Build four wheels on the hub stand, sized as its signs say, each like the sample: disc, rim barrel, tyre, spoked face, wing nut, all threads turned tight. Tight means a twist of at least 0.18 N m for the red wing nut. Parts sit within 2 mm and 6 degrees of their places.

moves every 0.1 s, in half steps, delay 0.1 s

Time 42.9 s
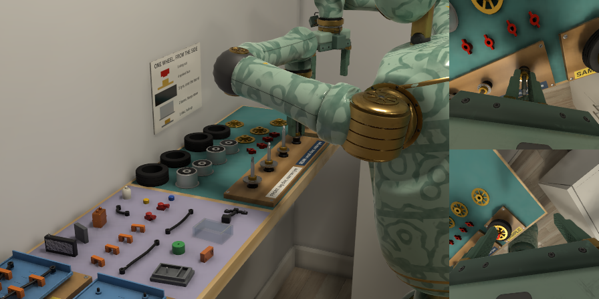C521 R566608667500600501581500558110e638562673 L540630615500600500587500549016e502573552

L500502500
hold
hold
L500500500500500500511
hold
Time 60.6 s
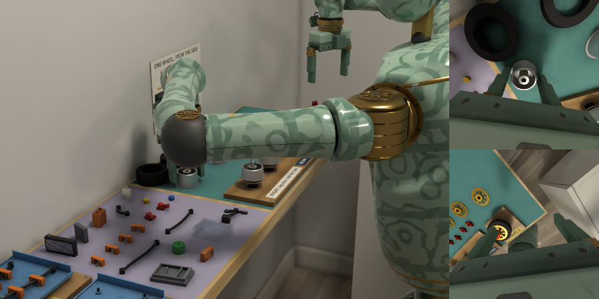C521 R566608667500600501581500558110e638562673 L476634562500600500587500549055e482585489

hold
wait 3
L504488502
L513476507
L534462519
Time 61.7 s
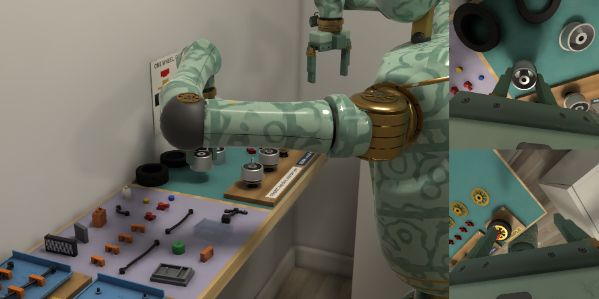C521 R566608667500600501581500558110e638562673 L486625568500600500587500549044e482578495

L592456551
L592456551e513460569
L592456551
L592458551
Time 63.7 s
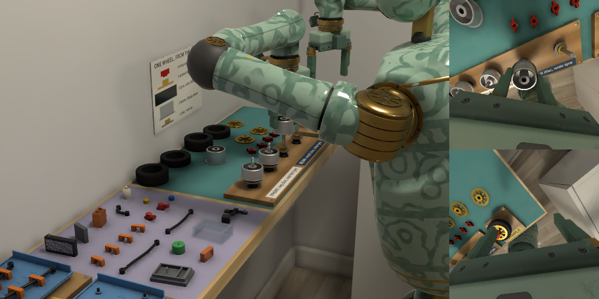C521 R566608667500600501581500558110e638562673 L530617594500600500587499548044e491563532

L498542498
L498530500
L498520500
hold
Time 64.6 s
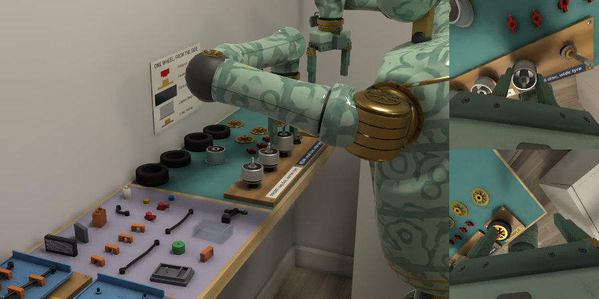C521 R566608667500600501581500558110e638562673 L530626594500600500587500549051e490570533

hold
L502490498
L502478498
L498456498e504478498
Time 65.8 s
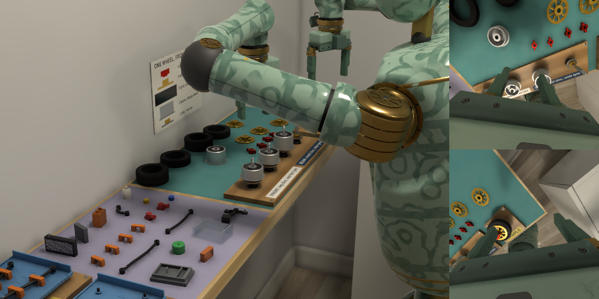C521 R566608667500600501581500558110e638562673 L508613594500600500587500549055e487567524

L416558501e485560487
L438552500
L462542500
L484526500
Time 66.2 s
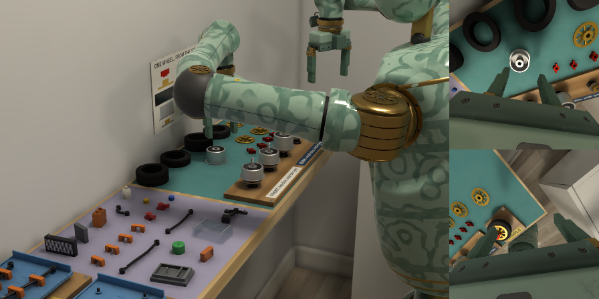C521 R566608667500600501581500558110e638562673 L493623594500600500587500548055e485575522

L496510500
hold
hold
hold
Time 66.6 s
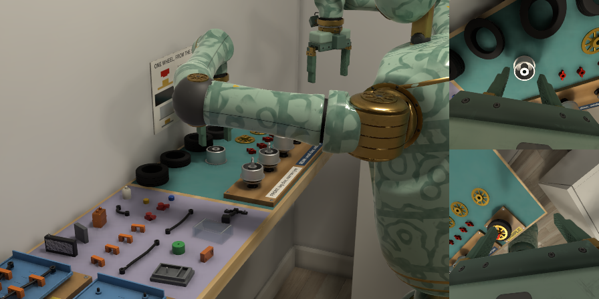C521 R566608667500600501581500558110e638562673 L491626594500600500587500548055e484578522

L502506500500498500500
L502516500
L502528498
L502534498
L502530498
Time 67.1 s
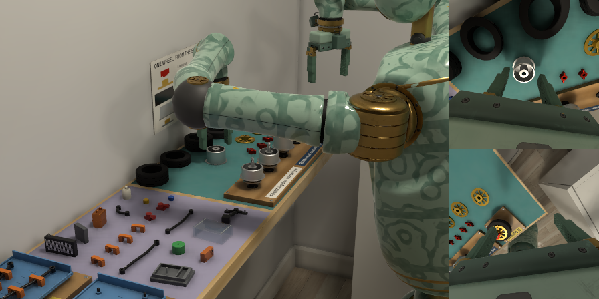C521 R566608667500600501581500558110e638562673 L491629594500600500587500549055e484580522

L500520500
hold
L500502500
hold
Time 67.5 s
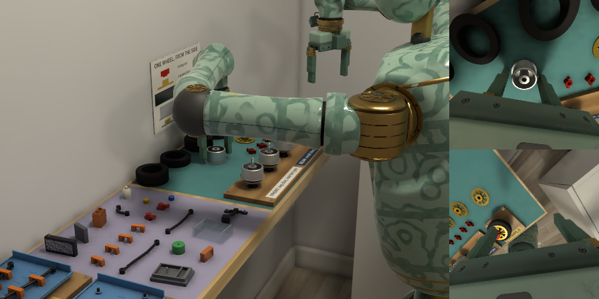C521 R566608667500600501581500558110e638562673 L491634594500600500587500549055e484583521

L502500500500500500481
hold
hold
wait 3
L506488501
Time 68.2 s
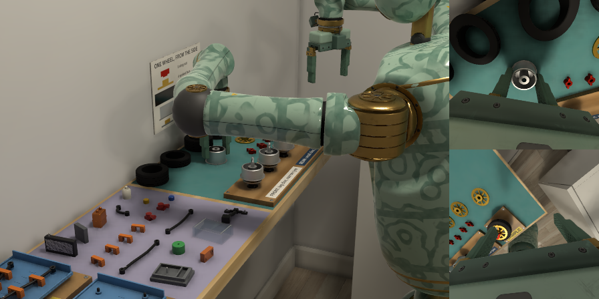C521 R566608667500600501581500558110e638562673 L491634594500600500587500549044e484583522

L515474505
L538456514
L561446524
L580442532
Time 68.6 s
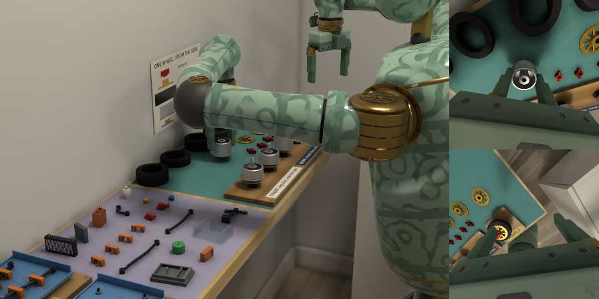C521 R566608667500600501581500558110e638562673 L496628597500600500587500549044e485579523

L590444535
L596446538e534456555
L598446538e540458560
L599448540
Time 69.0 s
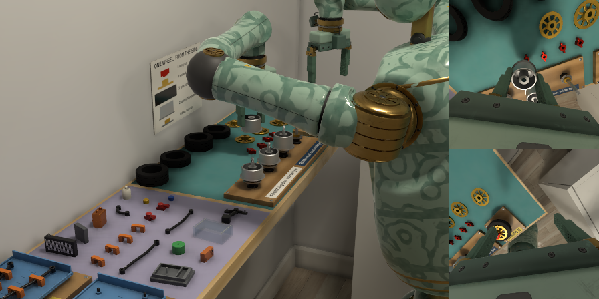C521 R566608667500600501581500558110e638562673 L517615606500600500587500549044e493567537

L596452538500502500500
L592462537
L584476532
L559496522
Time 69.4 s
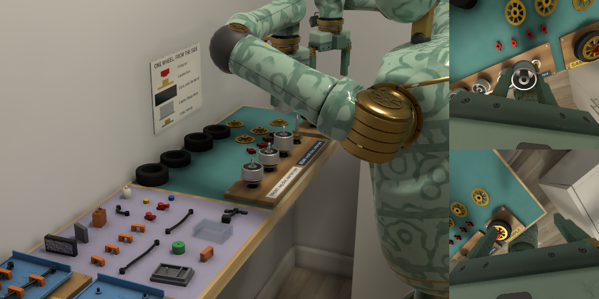C521 R566608667500600501581500558110e638562673 L534608613499600499587501549044e501560546

L531510513
L511512505
hold
hold
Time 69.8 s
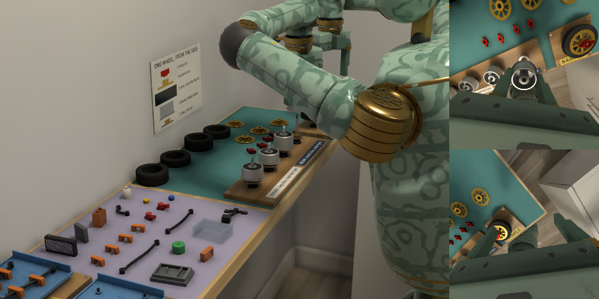C521 R566608667500600501581500558110e638562673 L540610615500600500587500549044e506559551

hold
L500506498
L500514498
L500522498
L500528498
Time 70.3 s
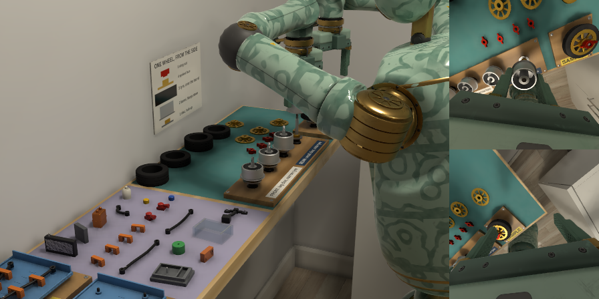C521 R566608667500600501581500558110e638562673 L540611615500600500587500549044e505560551

L500536498
L500542500e490538503
L500544500e490538501
L500542500500498500500
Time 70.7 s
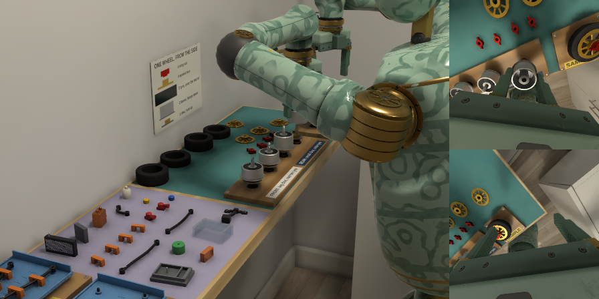C521 R566608667500600501581500558110e638562673 L540618615500600500587500549044e504565552

L500532498
L500520498
hold
hold
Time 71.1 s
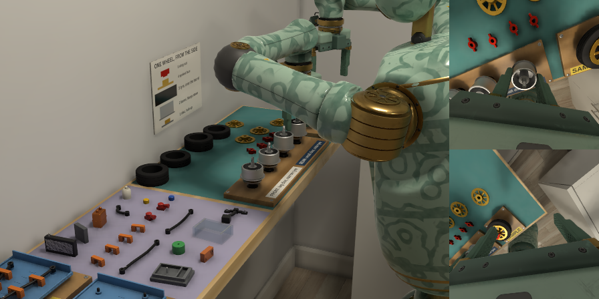C521 R566608667500600501581500558110e638562673 L540625615500600500587500549044e503570552

L500500500
hold
L500500500500500500511
hold
hold
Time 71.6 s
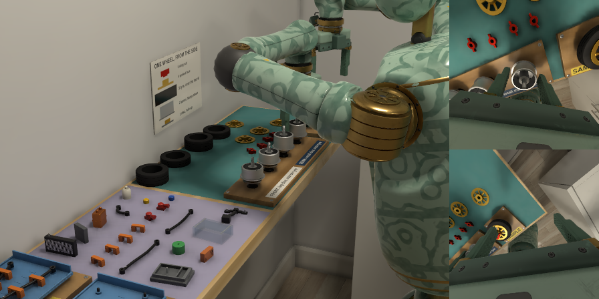C521 R566608667500600501581500558110e638562673 L540626615500600500587500549055e503570552

hold
L500496498
L500488498
L498474500
L490450505
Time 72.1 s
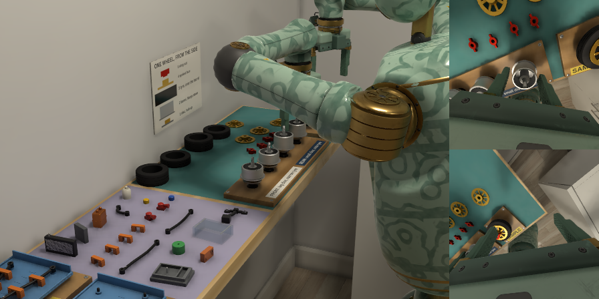C521 R566608667500600501581500558110e638562673 L540624615500600500587500549055e503570552

L479434510502502502527
L458438520506502503500
L439456528509500505500
L419482538513498505500
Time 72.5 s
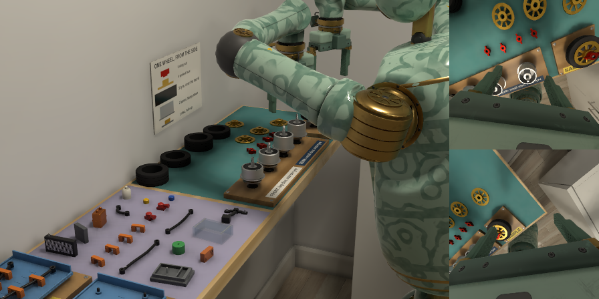C521 R566608667500600501581500558110e638562673 L533612618498600503587500549082e504563551

L408502546515500507500
L404518546515500509500
L404526546515500511500
L404532548515498509500
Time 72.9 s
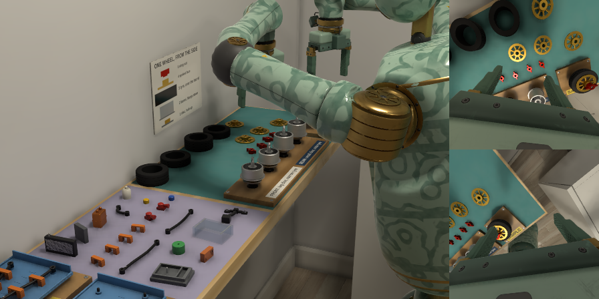C521 R566608667500600501581500558110e638562673 L514613627494599512587500549082e502567550

L408534546515498509500
L416538541513500507500
L427540536511500505500
L452536523506500503500
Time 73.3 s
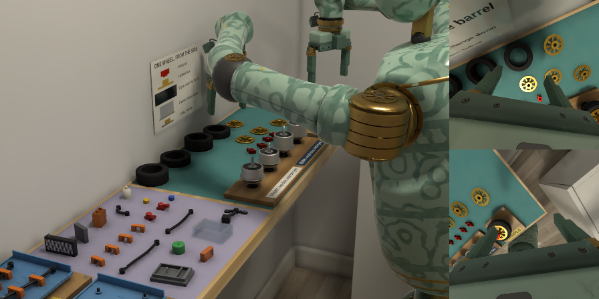C521 R566608667500600501581500558110e638562673 L494621637489597521587499549082e503577553

L477528512
L492514505
L498504502
hold
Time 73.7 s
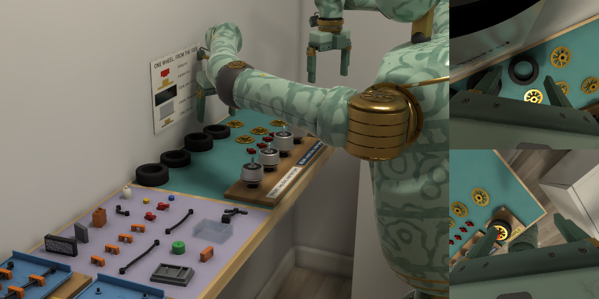C521 R566608667500600501581500558110e638562673 L490625639488597522587500549082e503580554

hold
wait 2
L502508500
L500520500500500502500
L500536500
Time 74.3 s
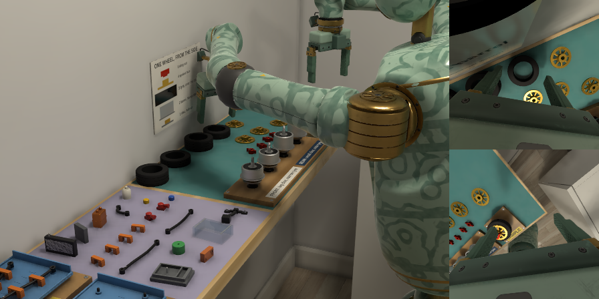C521 R566608667500600501581500558110e638562673 L491627639488597522587500549082e503580554

L500546500
L500540500
L500526500
hold
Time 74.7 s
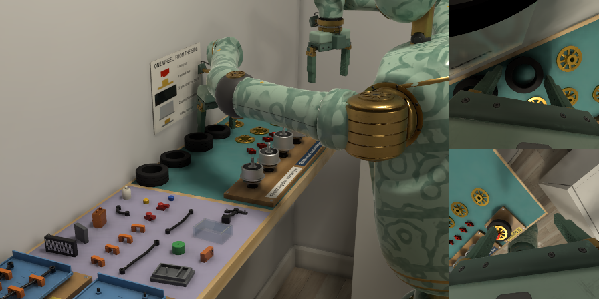C521 R566608667500600501581500558110e638562673 L490635639487597522587500549082e503585554

L502502500
hold
L502500498500500500480
hold
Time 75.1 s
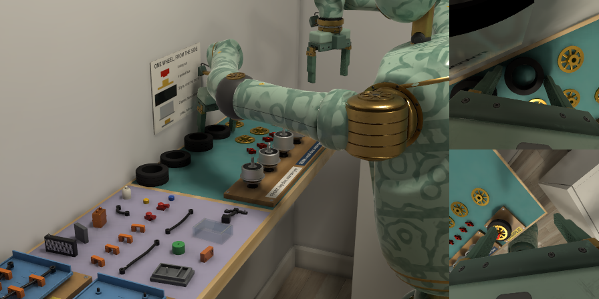C521 R566608667500600501581500558110e638562673 L491636639487597522587500549080e503586554

hold
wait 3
L500488498
L502472496
L510452479
